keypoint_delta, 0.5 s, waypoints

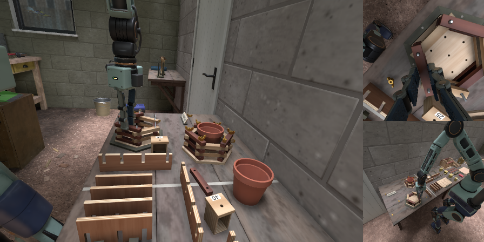R -161 248 554, 0 100 0, 37 0 93, 20. Base. Camera 334, 3 38 92, 100 -8 0

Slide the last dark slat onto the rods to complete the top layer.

R500489500496500491504500510 B500500500
